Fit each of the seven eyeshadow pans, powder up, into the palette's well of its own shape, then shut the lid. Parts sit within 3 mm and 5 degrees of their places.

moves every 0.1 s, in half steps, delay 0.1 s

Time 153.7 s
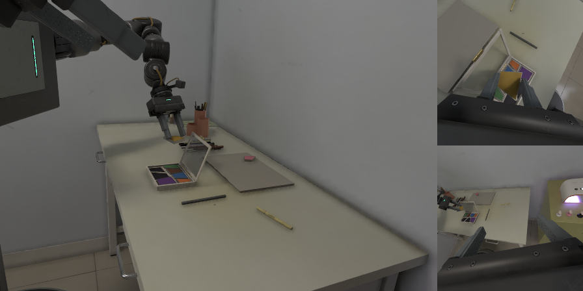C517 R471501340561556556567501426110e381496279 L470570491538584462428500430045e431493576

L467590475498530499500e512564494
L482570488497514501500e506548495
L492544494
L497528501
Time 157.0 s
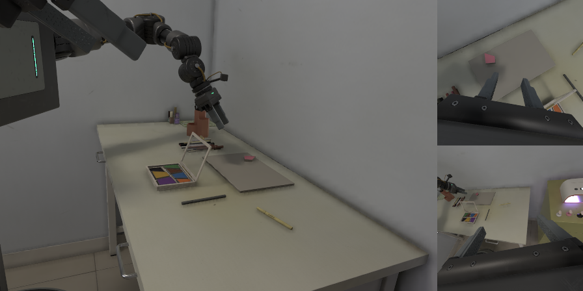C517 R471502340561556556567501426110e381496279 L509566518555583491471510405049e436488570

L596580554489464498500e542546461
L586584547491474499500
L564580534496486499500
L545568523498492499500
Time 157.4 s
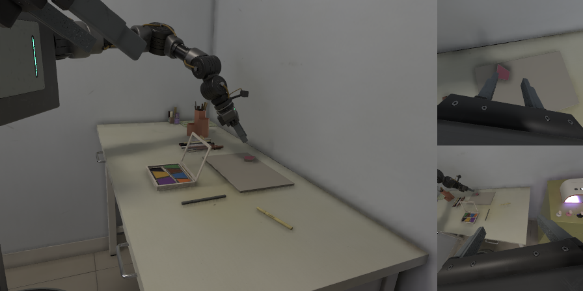C517 R471502340561556556567501426110e381496279 L531582531557582501500501400049e445498563

L524546511
L511530505
L503518502
L502512501
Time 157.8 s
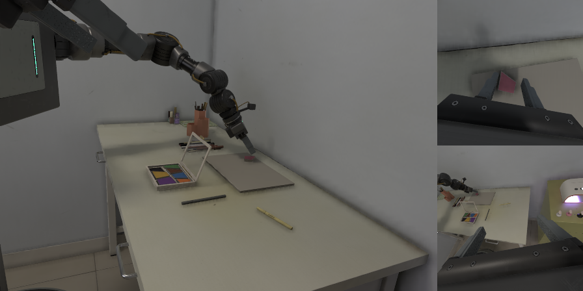C517 R471502340561556556567501426110e381496279 L537593535557582502504500400049e449505558

hold
hold
hold
L497508501
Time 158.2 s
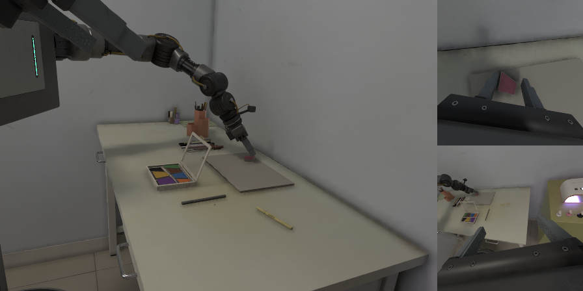C517 R471502340561556556567501426110e381496279 L538594535557582502504501400049e449506558

L497516501498502499500
L499520502
L499516502
L500510500
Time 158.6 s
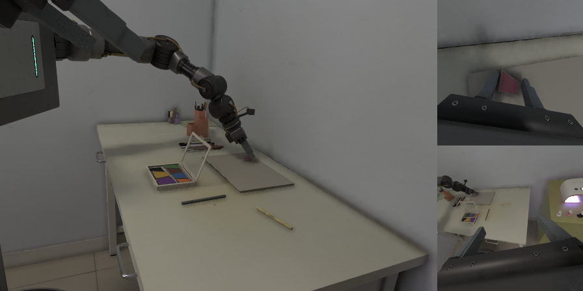C517 R471502340561556556567501426110e381496279 L537597535558582501503500400049e449508558

L501506498500500500487
hold
L500502500
hold
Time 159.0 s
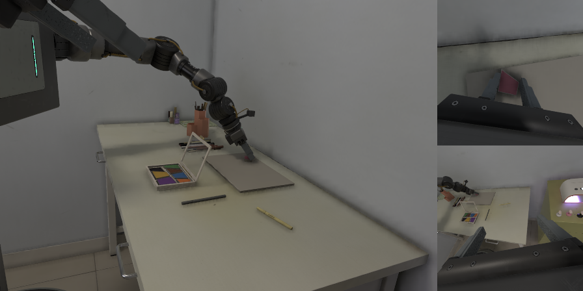C517 R471502340561556556567501426110e381496279 L537598535558582501503500400041e449509557

L499498502
L499486502500500500495
L496468499
L481444492
L463426484
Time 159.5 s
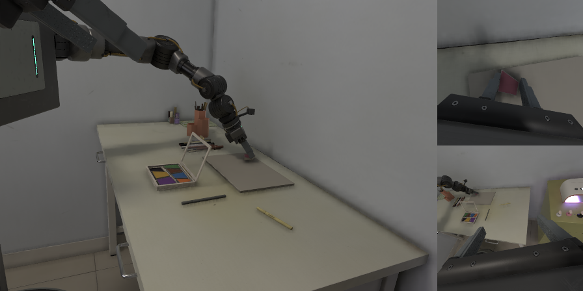C517 R471502340561556556567501426110e381496279 L537596535558582501503500400041e448507559

L439414475502508501500e466438539
L421410467502516501500
L409414459502530501500
L403422455502540501500
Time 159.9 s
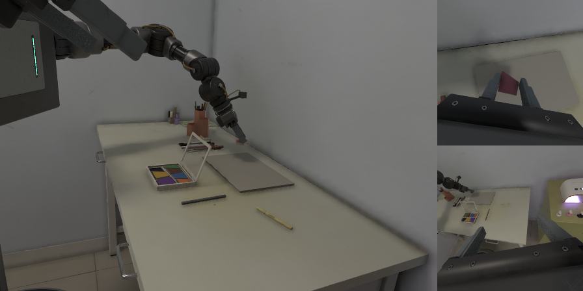C517 R471502340561556556567501426110e381496279 L526579530558581499497501400041e441496567

L398432451502550504500
L391440447502554504500
L386456443501556503500e439482543
L378472440501556503500
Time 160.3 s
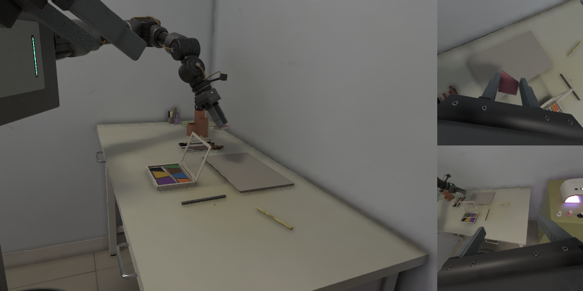C517 R471502340561556556567501426110e381496279 L508566521555582485470502405041e428490577

L376494441499558502500
L377514442499558502500
L379540446498556503500
L387562449498554503500
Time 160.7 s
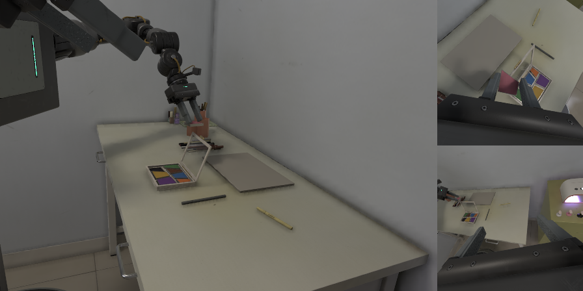C517 R471502340561556556567501426110e381496279 L481562508543582463432503427041e418491584

L403582457496546502500e493538507
L416596464496536502500
L438598474497522501500
L455594484497512501500
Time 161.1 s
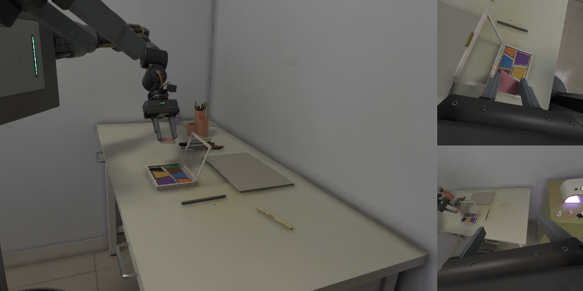C517 R471501340561556556567501426110e381495279 L462575499529582451413501450041e416499586

L477570491
L489546498e502532497
L496526499e499524497
L497516501
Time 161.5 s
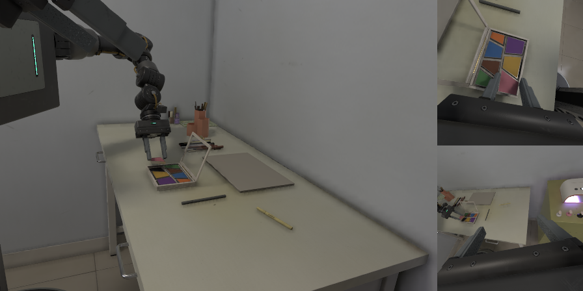C517 R471502340561556556567501426110e381496279 L455591496525582448410500457041e418507585

hold
hold
hold
L501508498502500497500
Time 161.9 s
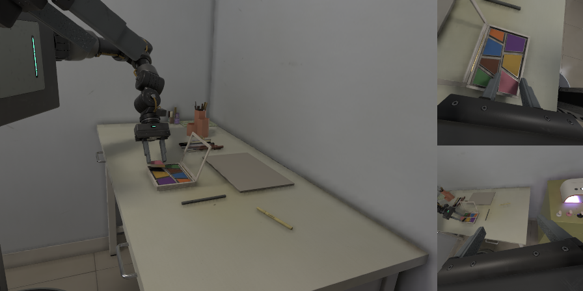C517 R471502340561556556567501426110e381496279 L454594496525582448410500457041e418509585

L502514497503502495500
L501516498501502496500
L501516498
L500512500
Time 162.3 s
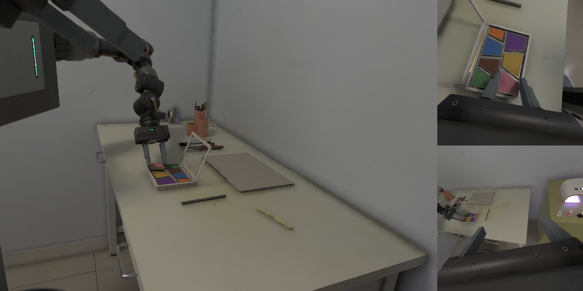C517 R471502340561556556567501426110e381496279 L455597495526582448409503458041e419511584

L500506500501500498510
R500500500 L500502500501500498503
L500498500500500500500
L500484500
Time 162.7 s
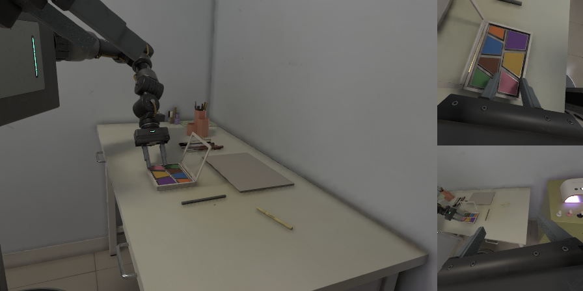C517 R471502340561556556567501426110e381496279 L455598495527581449410504458048e419512584

L504466501500498500500
L521442498502490504500
L539426496506476509500
L552426495509452516500e559436460
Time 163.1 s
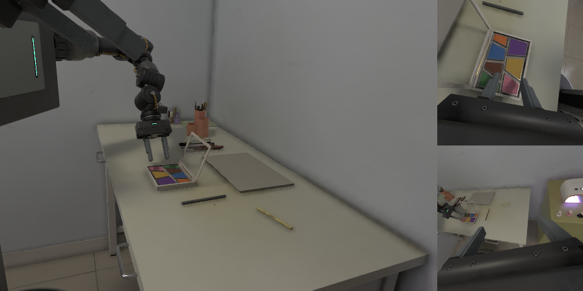C517 R471501340561556556567501426110e381496279 L457590495528582451412502453044e419508584

L556434497511430520500e585420437
L557436498512416518500
L554440499511414515500
L553440500510412510500
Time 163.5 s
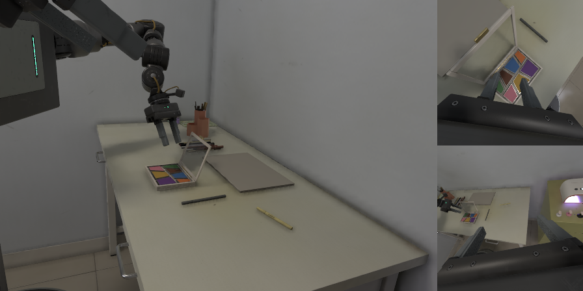C517 R471502340561556556567501426110e381496279 L468576495536589472444497417044e434493574

L554442503508412506500e570396373
L557444505506412499500e552402371
L560448508506414495500e541422380
L562462509506428492500e531452405
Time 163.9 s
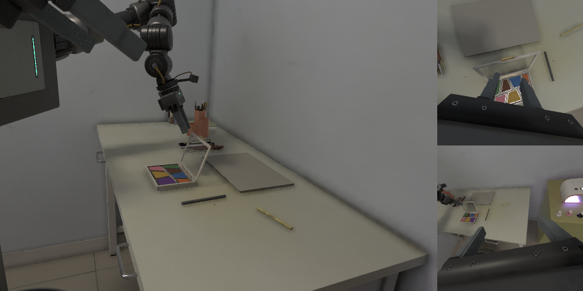C517 R471502340561556556567501426110e381496279 L480564496542591501503500400044e448473551

L558482508503446492500
L550508512502464494500
L540526513501480496500
L525532510
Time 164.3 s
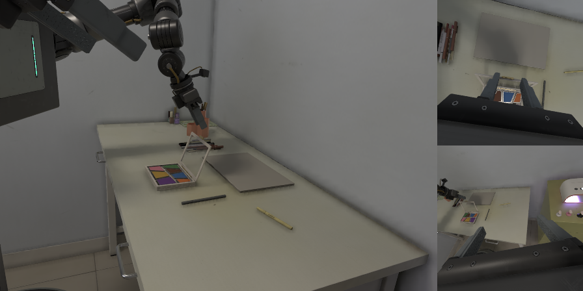C517 R471502340561556556567501426110e381496279 L490561497543589517536501407044e454468536

L511526505501498498500
L503516502
L500508500
hold
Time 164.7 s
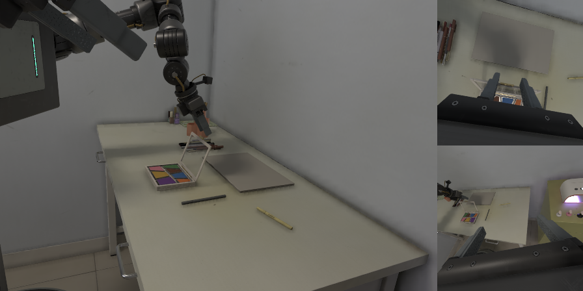C517 R471502340561556556567501426110e381496279 L493567499543588519539501408044e456472535

hold
hold
hold
L503508502
L508518506498498499500
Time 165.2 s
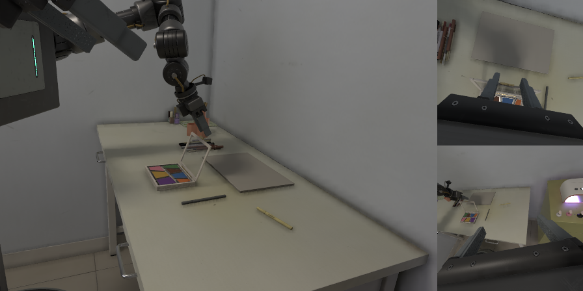C517 R471502340561556556567501426110e381496279 L493567499543588519539501408044e456473535

L512528508
L513532509
L502526504
L488514496499498502500
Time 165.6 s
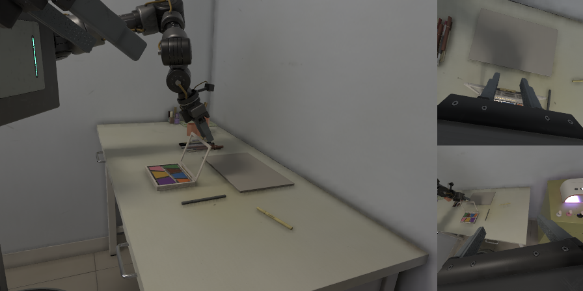C517 R471502340561556556567501426110e381496279 L495573500543588519540500408044e457477536

L475500490
L467490487498500503500
L456488482498500506500e498478489
L447488478496500509500e497476483
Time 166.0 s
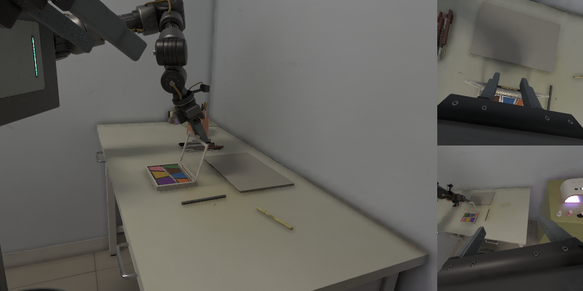C517 R471502340561556556567501426110e381496279 L490573498541589518541500409044e457477535

L433494471495500511500
L422500465495500511500
L417514465495500514500
L419526466495500514500
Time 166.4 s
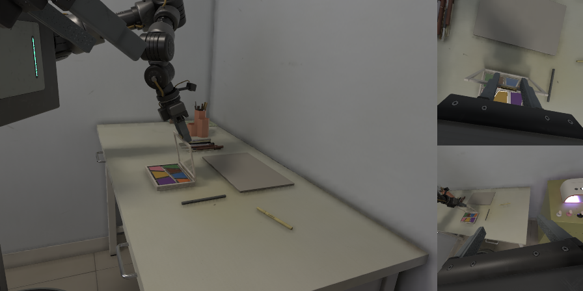C517 R471502340561556556567501426110e381496279 L476572492535592515541499409044e458473531

L427544469494500515500
L435556475494500515500
L450560480494500513500e518546478
L461560486495500511500
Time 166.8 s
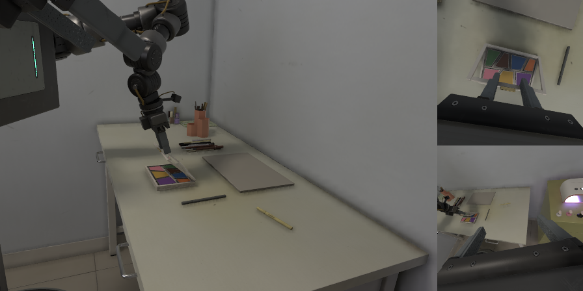C517 R471502340561556556567501426110e381496279 L461582485525596511541500409044e462479524

L474552489496500509500
L481544492497500508500
L489536495
L492530497
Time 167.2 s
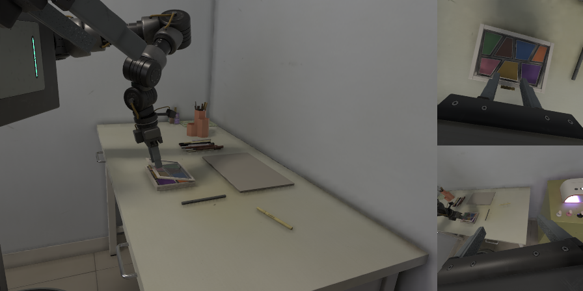C517 R471502340561556556567501426110e381496279 L457591483520598509541500409044e464489522

L496524499
L498520499
L498514499
L500510500
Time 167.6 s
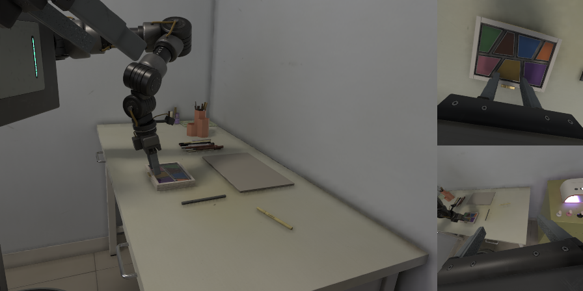C517 R471502340561556556567501426110e381496279 L456597483519598509541500409044e465494521

hold
L500502500
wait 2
L500490500
L500478500500500500540
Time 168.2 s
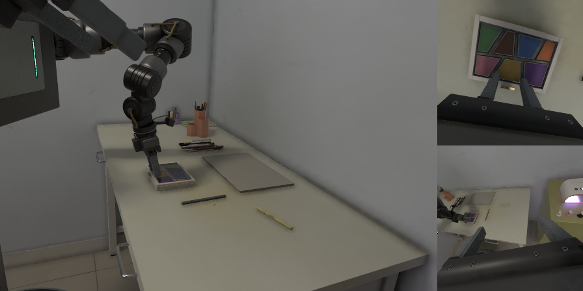C517 R471502340561556556567501426110e381496279 L456598483520598509541500409044e465495521

L502456501500500500540
L505436503500500500540
L513420506500500500540e481420524
L520412509499500502537e471414531
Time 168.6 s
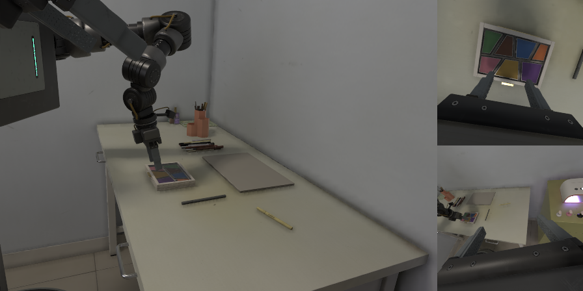C517 R471502340561556556567501426110e381496279 L456592483520598509541500409066e464488522

L525416510
L524426511500500500500
L520446509
L513466506
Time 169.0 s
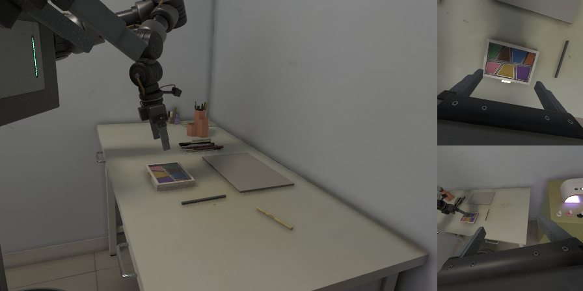C517 R471502340561556556567501426110e381496279 L460573485519598508541500409110e458472529

L506486502
L502496501
hold
L500500500
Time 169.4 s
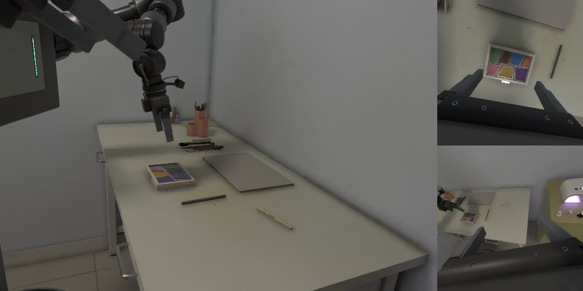C517 R471502340561556556567501426110e381496279 L462568486519598508541500409110e456469531

hold
hold
hold
hold
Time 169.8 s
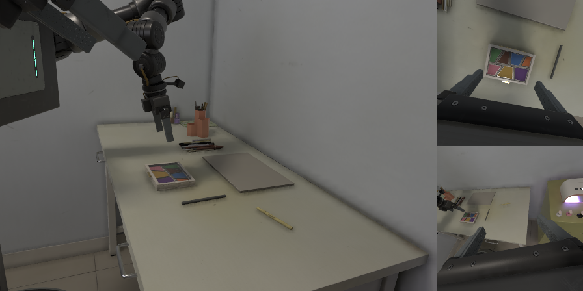C517 R471502340561556556567501426110e381496279 L462568486519598508541500409110e456469531

hold
hold
hold
hold
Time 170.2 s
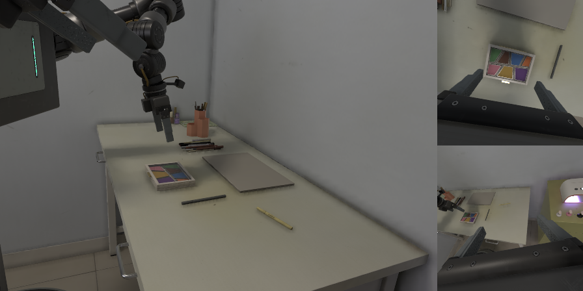C517 R471502340561556556567501426110e381496279 L462568486519598508541500409110e456469531

done
